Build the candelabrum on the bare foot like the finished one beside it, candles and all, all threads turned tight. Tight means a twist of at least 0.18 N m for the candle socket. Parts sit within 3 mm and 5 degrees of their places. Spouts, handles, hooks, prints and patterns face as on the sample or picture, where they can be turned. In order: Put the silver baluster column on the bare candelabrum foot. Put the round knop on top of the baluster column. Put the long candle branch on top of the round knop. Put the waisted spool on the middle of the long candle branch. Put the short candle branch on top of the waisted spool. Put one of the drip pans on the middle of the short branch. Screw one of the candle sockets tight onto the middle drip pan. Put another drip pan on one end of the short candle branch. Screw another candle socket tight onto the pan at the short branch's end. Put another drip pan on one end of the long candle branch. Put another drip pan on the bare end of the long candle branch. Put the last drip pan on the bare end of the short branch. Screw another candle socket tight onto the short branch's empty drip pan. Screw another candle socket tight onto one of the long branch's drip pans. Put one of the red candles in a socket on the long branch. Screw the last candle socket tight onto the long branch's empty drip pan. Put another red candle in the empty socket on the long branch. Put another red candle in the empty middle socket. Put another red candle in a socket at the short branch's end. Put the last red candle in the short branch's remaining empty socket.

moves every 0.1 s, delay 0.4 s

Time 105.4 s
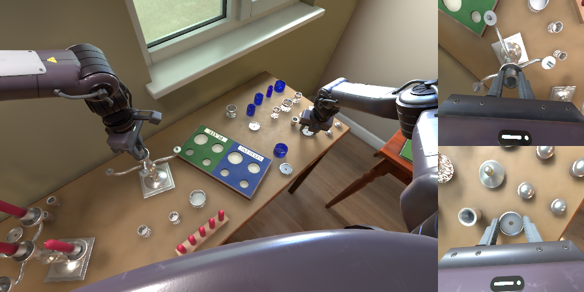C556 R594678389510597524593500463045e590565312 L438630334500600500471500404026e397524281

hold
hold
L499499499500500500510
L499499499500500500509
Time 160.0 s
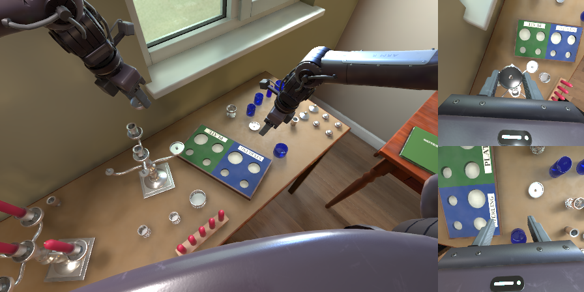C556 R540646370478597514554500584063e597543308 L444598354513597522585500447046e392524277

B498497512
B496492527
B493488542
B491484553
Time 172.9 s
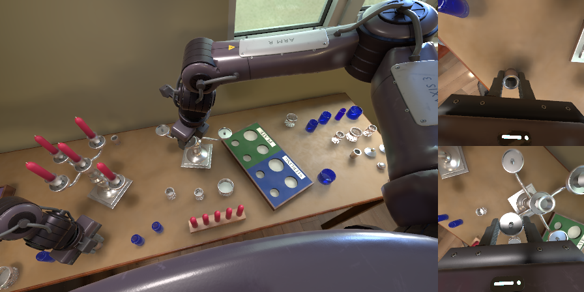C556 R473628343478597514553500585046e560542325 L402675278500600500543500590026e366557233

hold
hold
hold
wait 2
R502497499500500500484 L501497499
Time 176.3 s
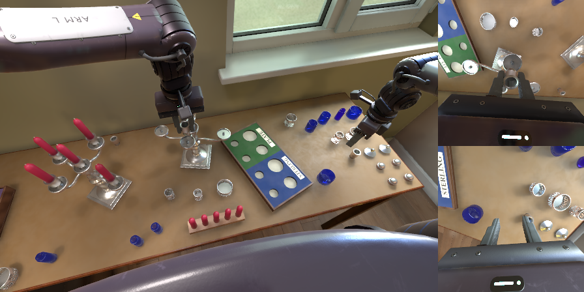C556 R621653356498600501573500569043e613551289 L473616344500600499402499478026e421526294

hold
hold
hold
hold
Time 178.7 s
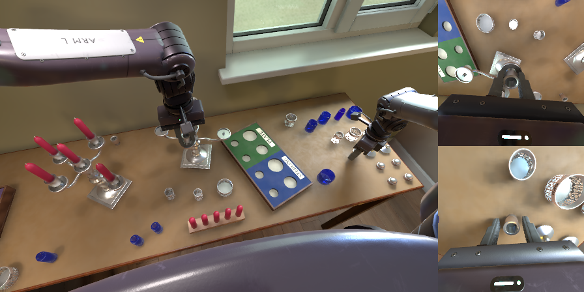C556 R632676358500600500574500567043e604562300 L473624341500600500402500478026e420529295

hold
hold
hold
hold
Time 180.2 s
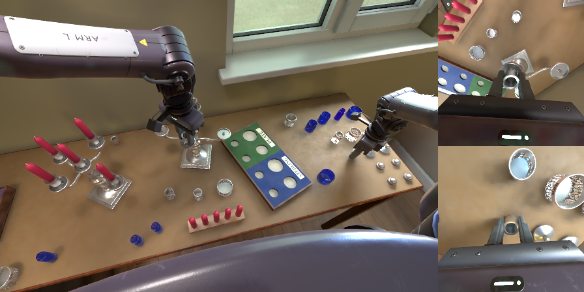C556 R632676358500600500574500567025e604562300 L473624341500600500434500575026e425521293

L500501498500555499500e503501501
L500501498500555499500e503501501
L500501498500555500500e503503502
L500501498500555500500e502504502
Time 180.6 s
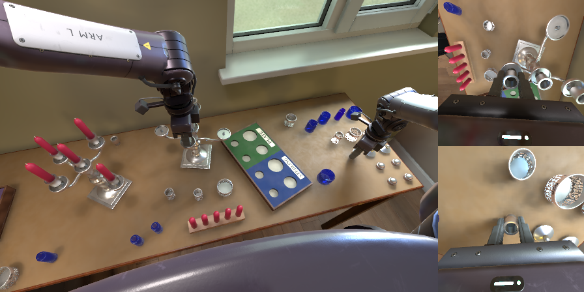C556 R632676358500600500574500567025e604562300 L473624342500600500510500599026e428516292

L500501498500555499500e502502502
L500501498500556500500e502501501
L499500498500556500500e502503502
L499500498499555500500e502503502
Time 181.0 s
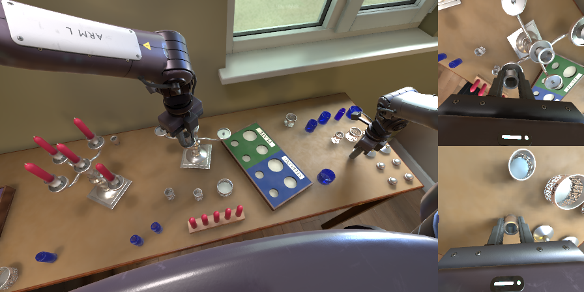C556 R632675358500600500574500567025e604562300 L473624341500600500580500560026e428516291

L499500498500555500500e505502502
L499500498500554500500e504501501
L499500498500554500500e503503502
L499500498500555500500e502503502
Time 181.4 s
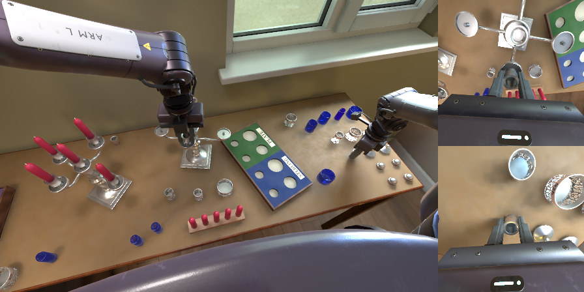C556 R632676357500600500574500567025e604562300 L473625341500600500598500480026e428516291

L498500498500555500500e504502502
L498500498500554500500e504501501
L498500498500554500500e503503502
L498500499500555500500e503503502
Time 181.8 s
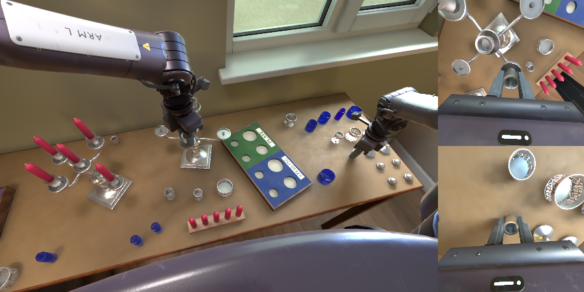C556 R632676357500600500574500567025e604562300 L473625341500600500552500414025e428516291

L498500499500555500500e506500501
L499500499500550500500
L499500499500531500500
L499500499500511500500
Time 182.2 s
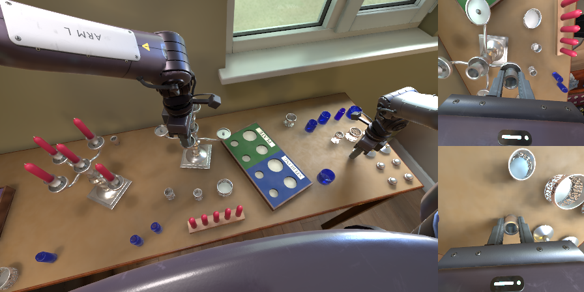C556 R631676357500600500574500567025e604562300 L473625341500600500472500404025e428515291

hold
hold
L498500499500500500510
L498500499500500500509
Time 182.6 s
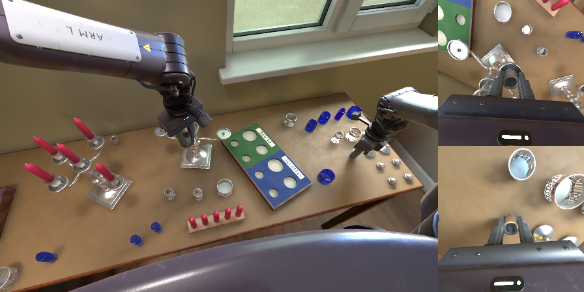C556 R632676357500600500574500567025e604562300 L473625341500600500423500436025e430513290

hold
hold
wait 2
L501499498500488500500
L501499498500467500500
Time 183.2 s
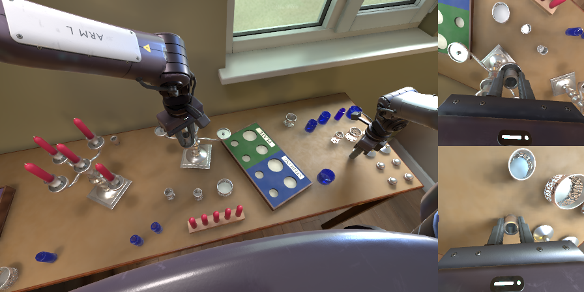C556 R632676357500600500574500567025e604562300 L472625341500600500423500436035e430513290

L499500499500452500500
L499500499500448500500
L499499498500448500500
L499499499500448500500
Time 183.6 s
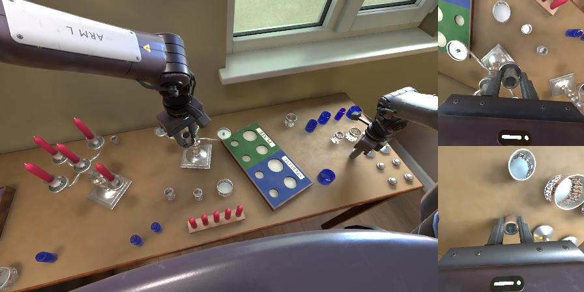C556 R632676357500600500574500567025e604562300 L473625341500600500433500426034e429515291

L499500498500448500500
L499500498500448501500
L500499499500448501500
L500499499501448500500
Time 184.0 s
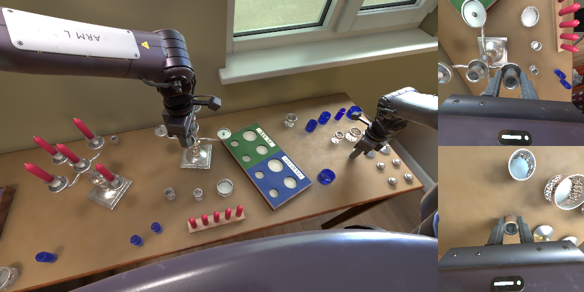C556 R632676357500600500574500567025e604562300 L473625341500600500505500400034e424522293

L499499498501448500500
L499500498500448500500e499512503
L499500499500448500500e503504502
L499499499500447500500e504500501
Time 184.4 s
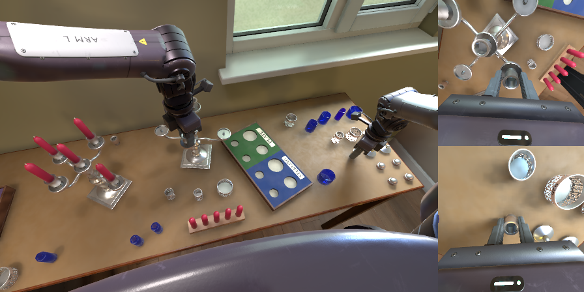C556 R632676357500600500574500567025e604562300 L473625341500600500575500433034e420528294

L500499498500447500500e504500501
L500499498500448500500e502502501
L499499498500448500500e504502502
L499500499500448500500e504499501
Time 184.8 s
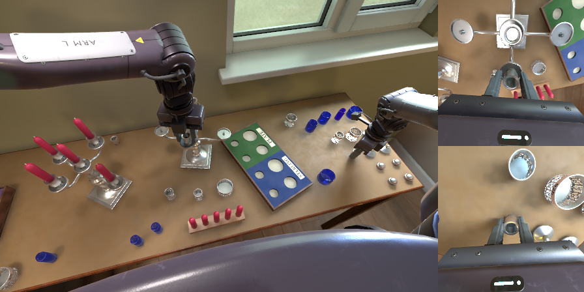C556 R632676357500600500574500567025e604562300 L473625341500600500600500507034e420531295

L499500499500448500500e503501501
L499499498500448500500e503500501
L499499498500447500500
L500499499500448500500e503501501
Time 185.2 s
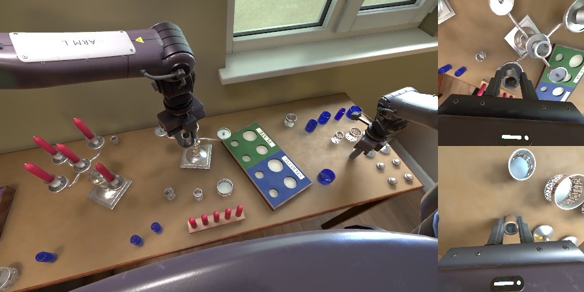C556 R632676357500600500574500567025e604562300 L473625341500600500564500576034e420531295

L499500499500448500500e505498501
L499499498500448500500e504500501
L499499498500447500500e502503501
L499499499500447500500e503504502
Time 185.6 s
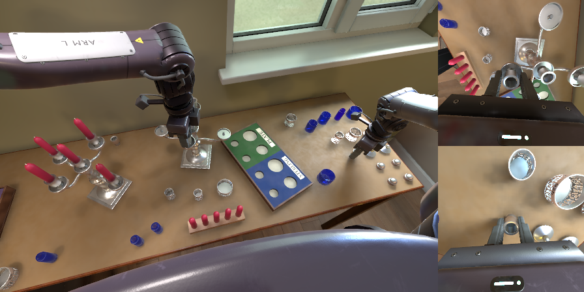C556 R632676357500600500574500567025e604562300 L473625341500600500490500600034e419531295

L499499499500448500500e503503502
L499500498500448500500e504502502
L499500498500459500500
L500500498500481500500
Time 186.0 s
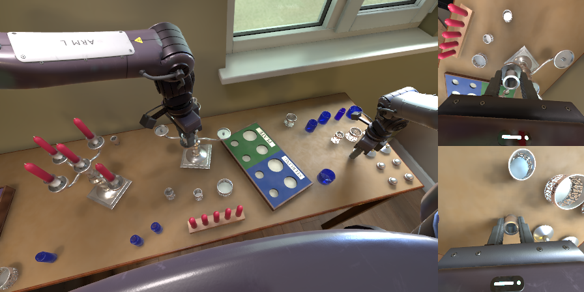C556 R632675357500600500574500567025e604562300 L473625341500600500422500563034e419531295

hold
hold
L499499499500500500466
hold
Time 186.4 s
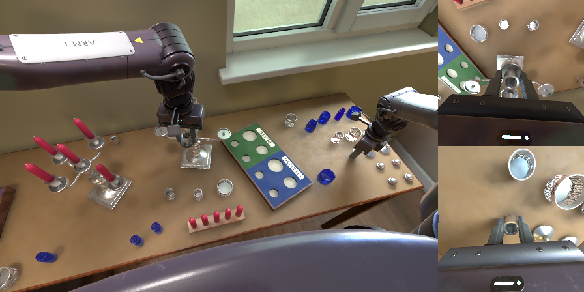C556 R632676357500600500574500567025e604562300 L473625341500600500400500502034e419532295

hold
hold
hold
hold
L499499498500513500500
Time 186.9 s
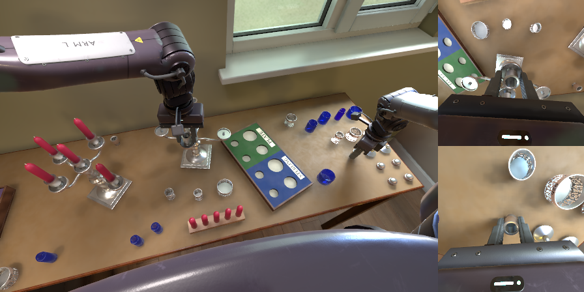C556 R632676357500600500574500567025e604562300 L473625341500600500400500501034e419532295

L500499498500535500500e507489499
L499499498500549500500
L499499498500554500500
L499499498500554500500
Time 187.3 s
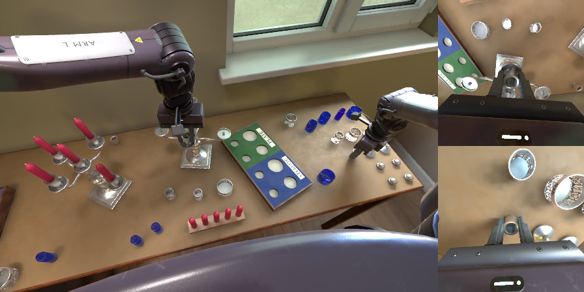C556 R632676357500600500574500567025e604562300 L473625341500600500400500509026e419532295

L499499498500554499500e511485498
L499499498500555499500
L499499498500555500500
L499499498500554500500
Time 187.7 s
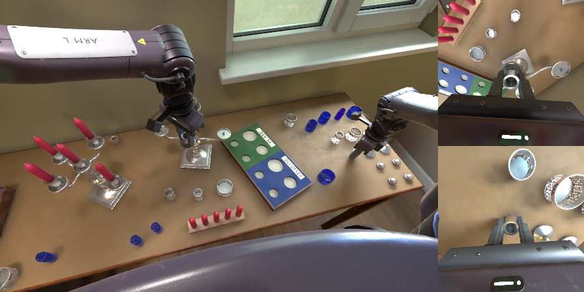C556 R632676357500600500574500567025e604562300 L473625341500600500435500576026e422526294

L499499499500554500500e515486496
L499499499500554500500e512491498
L499499499500555500500e506498500
L499499499500555500500e504500501
